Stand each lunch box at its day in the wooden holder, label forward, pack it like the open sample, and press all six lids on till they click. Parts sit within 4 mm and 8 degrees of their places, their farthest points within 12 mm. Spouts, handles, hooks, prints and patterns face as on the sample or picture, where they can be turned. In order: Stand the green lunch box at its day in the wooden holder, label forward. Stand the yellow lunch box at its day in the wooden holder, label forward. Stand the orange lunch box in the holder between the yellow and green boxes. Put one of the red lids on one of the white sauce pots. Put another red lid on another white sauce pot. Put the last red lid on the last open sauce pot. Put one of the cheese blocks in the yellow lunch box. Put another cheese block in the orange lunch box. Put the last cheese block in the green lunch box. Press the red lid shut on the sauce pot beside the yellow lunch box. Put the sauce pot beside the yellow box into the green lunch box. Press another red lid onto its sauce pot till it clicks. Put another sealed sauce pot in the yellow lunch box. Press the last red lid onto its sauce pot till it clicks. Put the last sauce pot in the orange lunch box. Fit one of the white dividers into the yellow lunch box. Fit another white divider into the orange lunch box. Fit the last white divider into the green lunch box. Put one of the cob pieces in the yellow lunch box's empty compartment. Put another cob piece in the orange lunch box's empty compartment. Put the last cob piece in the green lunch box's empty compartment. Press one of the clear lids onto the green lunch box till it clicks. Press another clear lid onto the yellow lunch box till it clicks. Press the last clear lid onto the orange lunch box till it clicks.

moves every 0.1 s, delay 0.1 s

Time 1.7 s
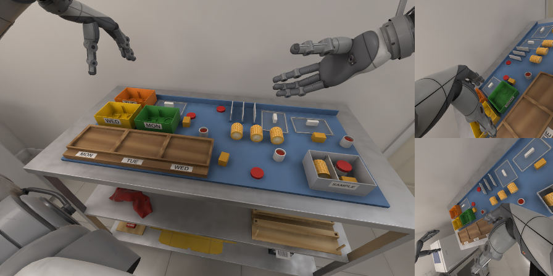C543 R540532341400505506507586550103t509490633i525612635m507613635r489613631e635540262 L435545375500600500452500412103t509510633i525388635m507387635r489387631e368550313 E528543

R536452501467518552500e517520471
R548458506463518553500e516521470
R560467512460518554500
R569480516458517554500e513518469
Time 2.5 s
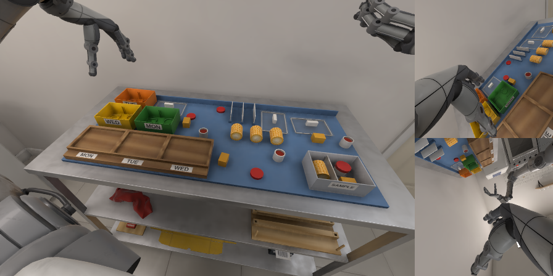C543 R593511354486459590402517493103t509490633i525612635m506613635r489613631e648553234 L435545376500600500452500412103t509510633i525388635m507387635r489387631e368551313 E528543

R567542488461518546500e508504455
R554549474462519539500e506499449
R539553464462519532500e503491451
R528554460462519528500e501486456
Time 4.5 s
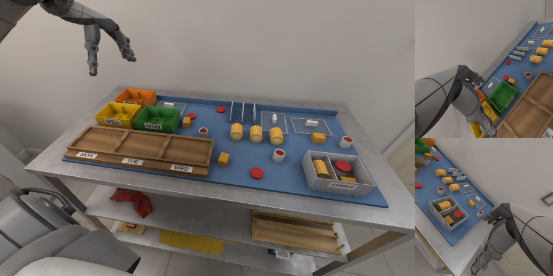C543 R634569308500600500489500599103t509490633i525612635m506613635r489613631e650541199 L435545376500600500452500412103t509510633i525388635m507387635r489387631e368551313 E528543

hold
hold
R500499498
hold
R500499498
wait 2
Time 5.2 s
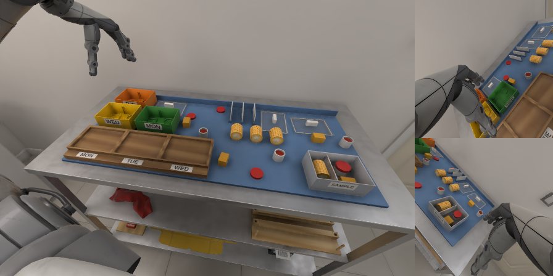C543 R634569308500600500489500599103t509490633i525612635m506613635r489613631e650541199 L435545376500600500452500412103t509510633i525388635m507387635r489387631e368551313 E528543

E497500
E479499
E449499
E419498
E405498
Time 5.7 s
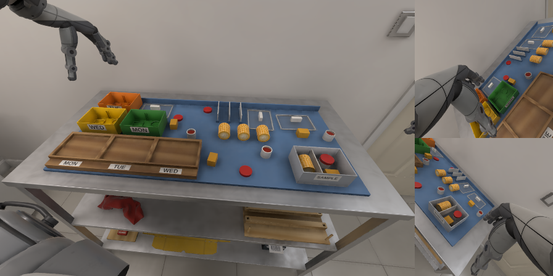C543 R624569324500600500477500597103t509490633i525612635m506613635r489613631e653541217 L418545367500600500463500407103t509510633i525388635m507387635r489387631e358551297 E521543

E411498
E438498
hold
hold
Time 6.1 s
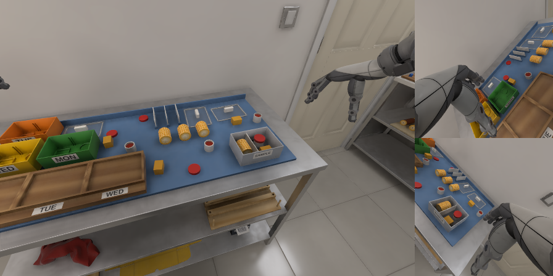C542 R584569361500600500445500584103t509490633i525612635m506613635r489613631e648541270 L376546331500600500497500400103t509510633i525388635m507387635r489387631e344551245 E501542

hold
hold
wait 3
B500501506
B499503517
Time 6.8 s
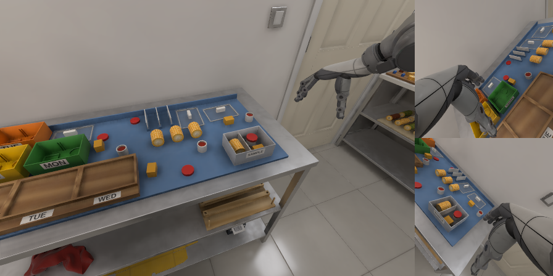C542 R581569363500600500443500582103t509490633i525612635m506613635r489613631e646541274 L373546328500600500500500400103t509510633i525388635m507387635r489387631e343551240 E500542

B499505532
R498498498 B498507545
B498509556
B497511564
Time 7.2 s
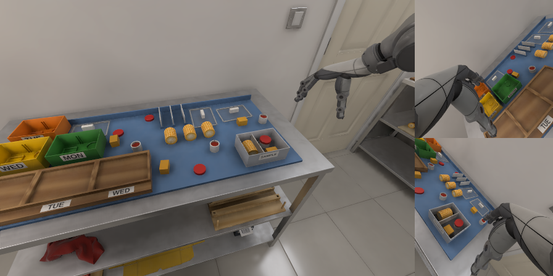C542 R580569363500600500443500582103t509490633i525612635m506613635r489613631e646541274 L373545327500600500500500400103t509510633i525388635m507387635r489387631e343551240 E500542

B497512570
B497512573
B497512573
B497512569
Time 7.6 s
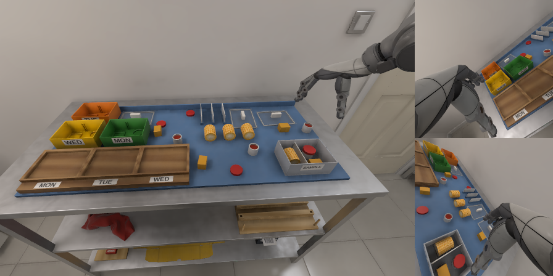C542 R581569363500600500443500582103t509490633i525612635m506613635r489613631e647541274 L373546327500600500500500400103t509510633i525388635m507387635r489387631e344551240 E500542

B498510561
B498508552
B498507541
B499505528
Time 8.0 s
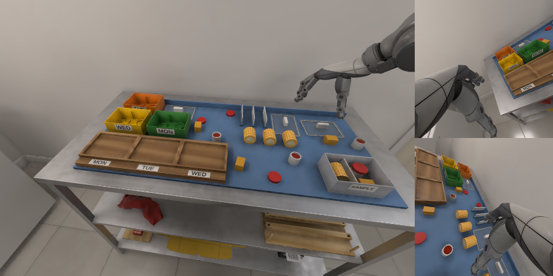C542 R581569363501600500443500582103t509490633i525612635m506613635r489613631e647541274 L373546328501600500500500400103t509510633i525388635m507387635r489387631e344551240 E500542

B500502513
hold
hold
hold
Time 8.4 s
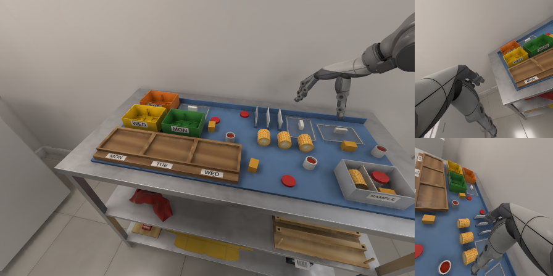C542 R581569363501600500443500582103t509490633i525612635m506613635r489613631e647541274 L373546328500600500500500400103t509510633i525388635m507387635r489387631e344551241 E500542

hold
hold
hold
hold
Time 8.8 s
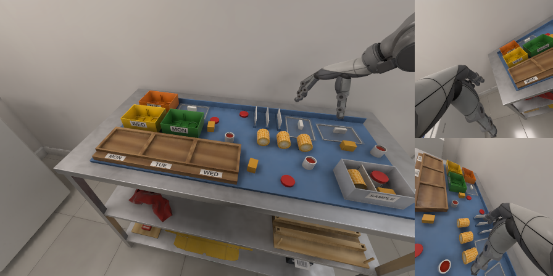C542 R581569363500600500443500582103t509490633i525612635m506613635r489613631e647541274 L373546328500600500500500400103t509510633i525388635m507387635r489387631e344551240 E500542

hold
Lt500503499i500496498m500499499
Lt499511495i500486493m500491495r500496498
Lt498521489i500474484m500485491r500486492
Lt498523485i500477481m500478484r500477484
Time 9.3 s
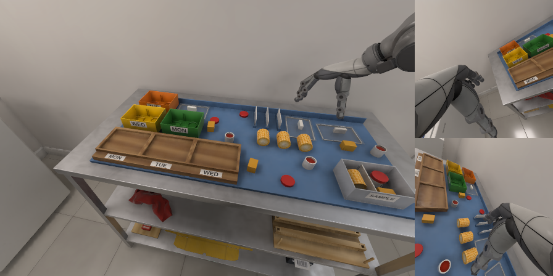C542 R581569363500600500443500582103t509490633i525612635m506613635r489613631e646541274 L373546328500600500500500400103t508514632i525382632m507385634r489386631e343551240 E500542

Lt498517488i500485485m500482485r500479483
Lr500488489
Lm500493493r500493493
Li500499499r500495495
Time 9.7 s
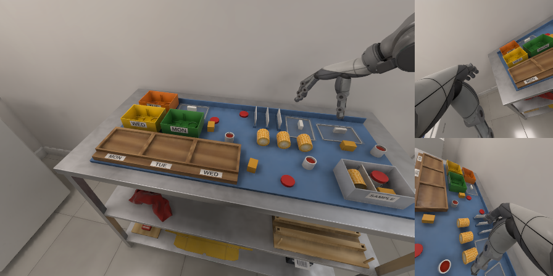C542 R581569363500600500443500582103t509490633i525612635m506613635r489613631e646541274 L373546328500600500500500400103t506536619i525358613m507362616r489361613e343551240 E500542

Lt500501498r500497497
hold
Lt500501499e500504504
Le500509510
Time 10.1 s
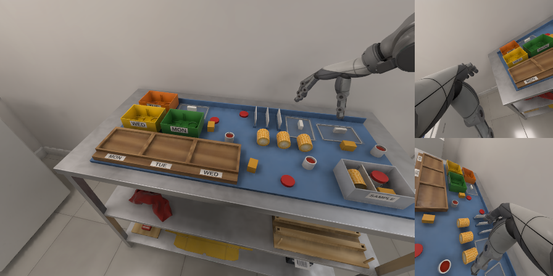C542 R581569363500600500443500582103t509490633i525612635m506613635r489613631e647541274 L373546328500600500500500400103t506539615i525357612m507358612r488357608e343551240 E500542

Le501512513
L503499501t500498501i500504503m500502503r500503503e501508512
L509500504t501494504i500507507m500506506r500506506e501498509
L517502509500501500500t501492507i500510509m500509508r500509509
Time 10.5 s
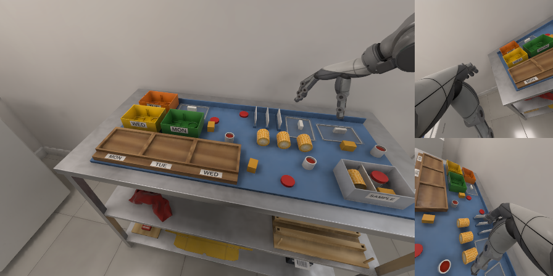C542 R581569363500600500443500582103t509490633i525612635m506613635r489613631e647541274 L373546328500600500500500400103t506539615i525358613m507358613r489358609e344556245 E500542

L526508516500502500500t501490509i500511509m500510509r500510509
L532514521501502500500t501488508i500511509m500510509r500511509
L537518524501502500500t500496503i500505504m500505504r500506504
L540520526501502500500t500499501i500505504m500505504r500505504e504472513
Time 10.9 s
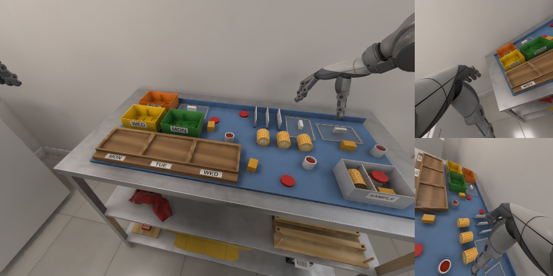C542 R581569363500600500443500582103t509490633i525612635m506613635r489613631e646541274 L383549335500600499498499400103t507527625i525372625m507370624r489370621e344549248 E500542

L541520526501502499500i500502502m500504503r500503502e506479523
L540520526501503499500i500502501m500503502e506502536
L541520527501503499500t500499500e509522550
L542520528501502499500t500497500e513530555
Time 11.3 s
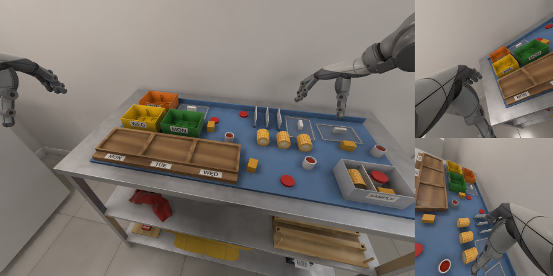C542 R580569363500600500443500582103t509490633i525612635m506613635r489613631e646541274 L400558346499600499494499400103t507525626i525376628m507375628r489375624e346542258 E500542

L542520527501503499500t499498501i500502501m500502500e518530554
L542520526t500501499i500499500m499500500
L541519526501502500500t500499500i500499500m500499500
L540519526501503500500t500489504i500505502m500502501
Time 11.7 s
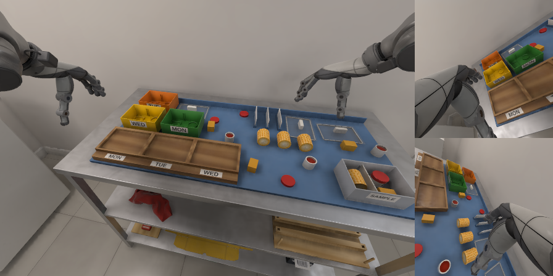C542 R581569363500600500443500582103t509490633i525612635m506613635r489613631e646541273 L418567358500600499491499400103t507524627i525377628m506377628r489375624e354553280 E500542

L540520526t500498500i500500499m501500500
L540520526501502499500t500501499i500499499
L540520526501503500500m500499500
L540520526501503500500
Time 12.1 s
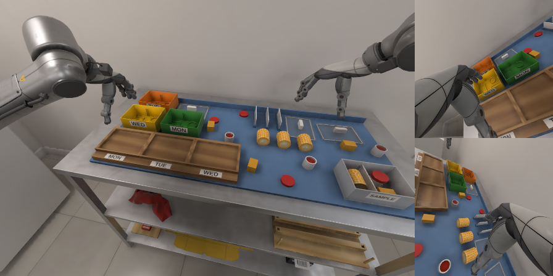C542 R580569362500600500443500582103t509490633i525612635m506613635r489613631e646540273 L436576370500600499488499401103t508520627i525377628m507376629r489375624e366562298 E500542

L540520526
L540521526501502499500
L539520527501503499500
L538520526e538519522
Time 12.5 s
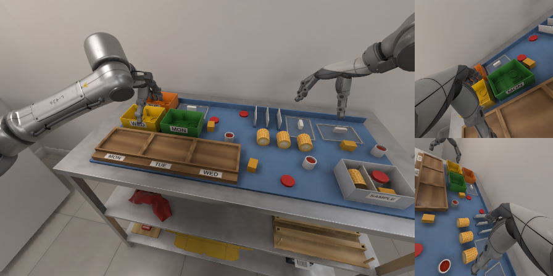C542 R580569362500600500443500582103t509490633i525612635m506613635r489613631e646540273 L454585382500600499484499401103t508521627i525376628m507376629r489375624e381569311 E500542

L536519525501502500500e538517520
L533518523501502500500
L527515519501502499500
L519513514
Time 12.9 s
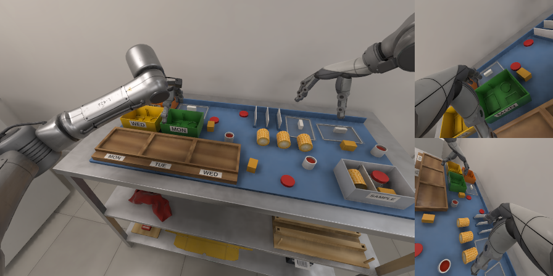C542 R580569362500600500443500582103t509490633i525612635m506613635r489613631e646540273 L470593393499600499481499402103t508521627i525376628m507376629r489375624e396574320 E500542

L510512508
L504510503501500500500
L500505500
L499501499
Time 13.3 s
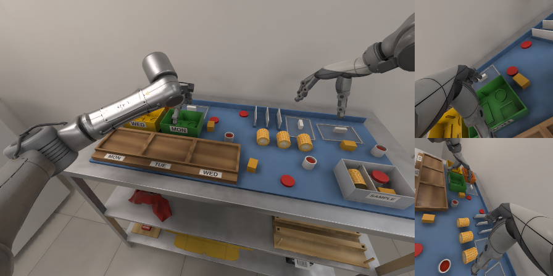C542 R580569362500600500443500582103t509490633i525612635m506613635r489613631e646540273 L476599397500600499480499402103t508521627i525376628m507376629r489375624e402577322 E500542

hold
hold
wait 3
L498498498
L497498498
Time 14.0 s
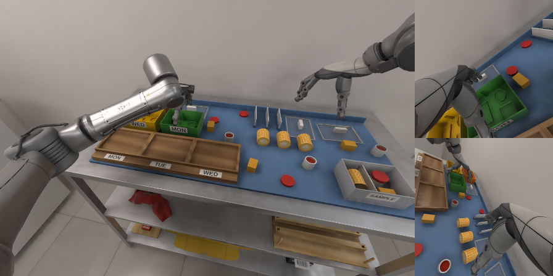C542 R580569362500600500443500582103t509490633i525612635m506613635r489613631e646540273 L476599397500600500480500402103t508521627i525376628m507376629r489375624e402577322 E500542

hold
L499499499
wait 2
L499503499
L498509499501501499500
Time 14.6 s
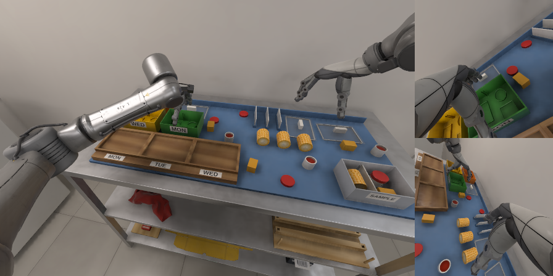C542 R580569362500600500443500582103t509490633i525612635m506613635r489613631e646540273 L476599397500600500480500402103t508521627i525376628m507376629r489375624e402577322 E500542

L498512499
L499512499500500500500
L500511499
L499509499
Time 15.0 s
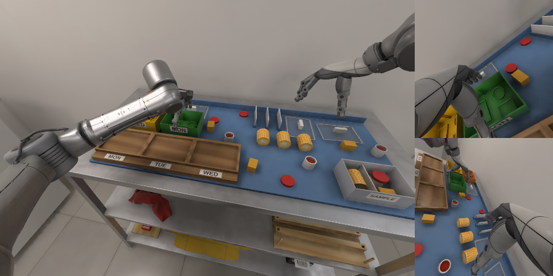C542 R580569362500600500443500582103t509490633i525612635m506613635r489613631e646540273 L476604397500600500479500402103t508521627i525376628m507376629r489375624e402580321 E500542

L499507499
L499504499
L499502499
hold
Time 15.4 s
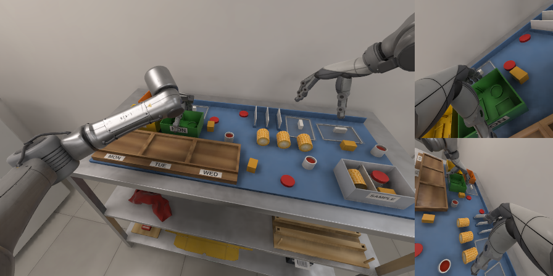C542 R580569362500600500443500582103t509490633i525612635m506613635r489613631e646540273 L476607397500600500479500402103t508521627i525376628m507376629r489375624e402582320 E500542

hold
Lt500497501i500501501m500503502r500503502
Lt501494504i500505504m500507504r500506504
Lt501491505i500508505m500509505r500509506
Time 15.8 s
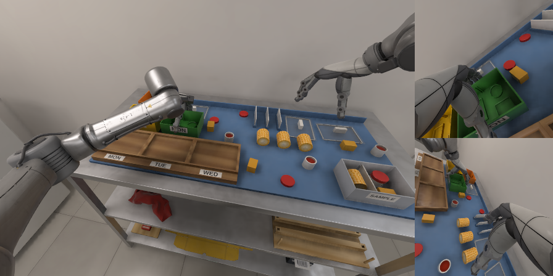C542 R580569362500600500443500582103t509490633i525612635m506613635r489613631e646540273 L476608397500600500479500402103t508520627i525377628m507378630r489377625e402582320 E500542

Lt501492505i500510506m500510505r500510505
Lt500497501i500511504m500511503r500511503
Lt499508496i500502500m500499499r500505501
Lt498501499i500504501m500498499
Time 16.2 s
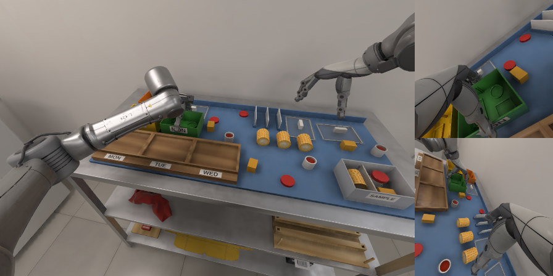C542 R580569362500600500443500582103t509490633i525612635m506613635r489613631e646540273 L476607397500600500479500402103t508516631i525386634m506389635r489389631e402582320 E500542

Lt499490503i500504501m500501500r500501500
Lt500478504i499517505m500512502r500504501
Lt499481502
Lt499482502i499519503m500510500r500505501
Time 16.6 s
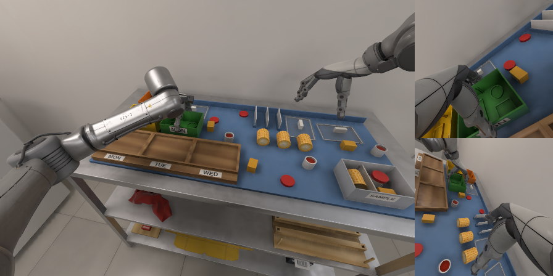C542 R580569362500600500443500582103t509490633i525612635m506613635r489613631e646540273 L476608397500600500479500402103t509512632i525387634m507390635r489390631e402582320 E500542

Lt498485502i499522504
Lt498486501i499519503m500511500
Lt498485502
L499499499t498484502i499517503r500505501
L499493499t498484502
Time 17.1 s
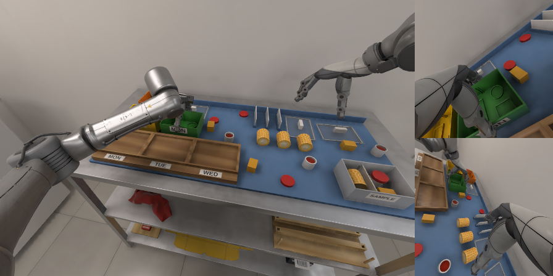C542 R580569362500600500443500582103t509490633i525612635m506613635r489613631e646540273 L476608397500600500479500402103t509512631i525390634m507391635r489390631e402582320 E500542

L499485499t498484502i499516503
L499473498t498484502
L498463498t498484502
L490458494t497484502
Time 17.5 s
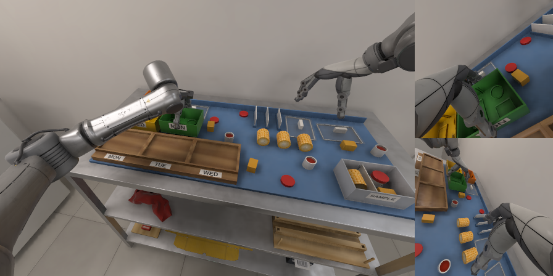C542 R580569362500600500443500582103t509490633i525612635m506613635r489613631e646540273 L476602397500600500479500402103t509512631i525390634m507391635r489390631e402579321 E500542

L480458489t497484502m500509501e485477499
L468470483501500501500t497484502e471484489
L458487478502500501500t497484502
L452500475502500501500t497484502
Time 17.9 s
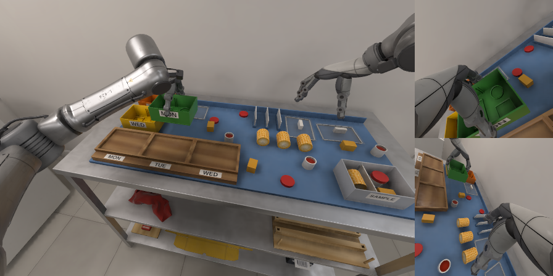C542 R580569362500600500443500582103t509490633i525612635m506613635r489613631e646540273 L468586393500600501479501402103t509512631i525390634m507391635r489391631e395571320 E500542

L452504475501500501500t497484502
L453507475501500501500t497484502
L453508475501500501500t497484502
L454507475501500501500t496484502
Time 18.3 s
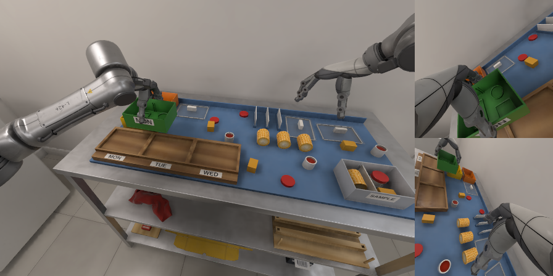C542 R581569362500600500443500582103t509490633i525612635m506613635r489613631e646540273 L448587383498600504479504402103t509512631i525390634m507391635r489391632e377572307 E500542

L457506477501500501500t496484502
L464508480t496484502
L472511484500499501500t496484502
L483513491t496484502
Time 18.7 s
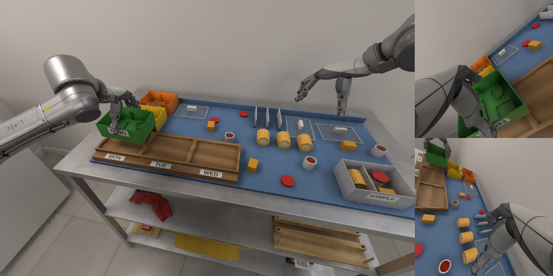C542 R581569362500600500443500582103t509490633i525612635m506613635r489613631e647541273 L430591374497600506479506402103t509512631i525390634m507391635r489391632e363573291 E500542

L492512496t496484501
L498508498t496484501
L500503498t496484501
Lt496485501
